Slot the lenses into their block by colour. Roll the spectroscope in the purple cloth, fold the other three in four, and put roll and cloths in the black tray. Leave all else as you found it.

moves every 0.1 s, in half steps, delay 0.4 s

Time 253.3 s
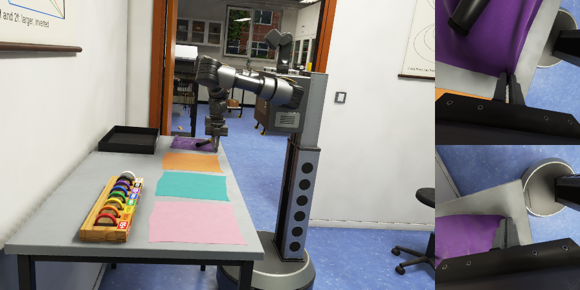C515 R504614726500600500600500504002e480514772 L506615670501600500600499504007e493517618

R500504500 L501504498
R500504500 L500504500
hold
R500502500 L500502500
R500502500500500500510 L502504501500500500510
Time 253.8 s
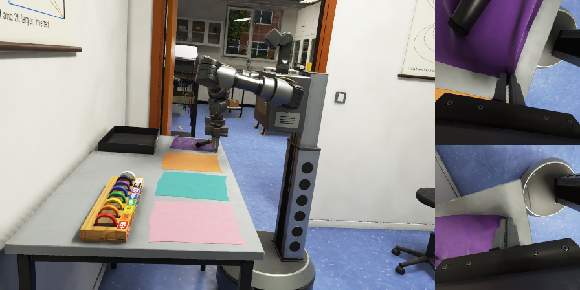C515 R504615726500600500600500504002e480514772 L507615670501600500600499504007e493517618

R502502501500500500506 L502502501500500500505
R502502501500500500509 L504502500500500500505
R504502502 L504500500
R504500500500500500506 L504498500500500500508
R504500500 L504500502
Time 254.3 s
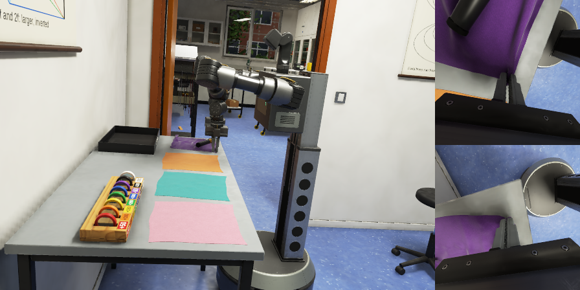C515 R504615726500600500600500504002e480515772 L507615670501600500600499504012e492518618

R504500500500500500504 L504502502500500500505
R504502502 L506502501
R504502502500500500504 L506502501500500500505
L504502500
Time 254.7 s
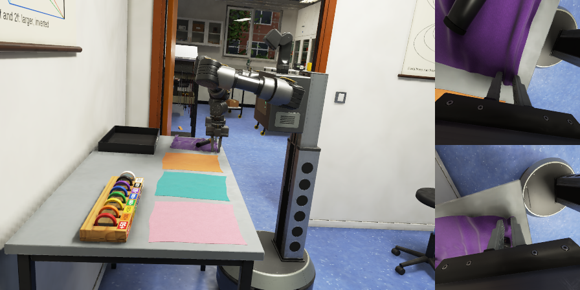C515 R505615726500600500600500504015e480515772 L507615670501600500600499504022e492517619

R504502500500500500505 L504502500500500500505
L506502501
R504500500
L503502499
